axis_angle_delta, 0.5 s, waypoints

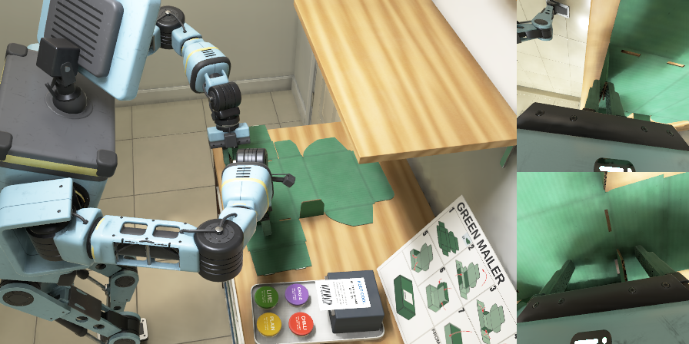R 517 -74 16, 14 0 -99, 3 -100 0, 110. L 458 79 48, 2 -40 -92, 100 3 0, 12. Base. Camera 325 -985 1188, 13 67 -73, 98 -18 1

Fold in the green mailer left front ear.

right position: 0.1 0.0 -1.6; rotation: -0.20 0.98 -0.04 0.1
left position: 2.0 3.1 5.3; rotation: 0.37 -0.20 -0.91 9.4; gripper: 1.5
base: 0.0 0.0 0.0
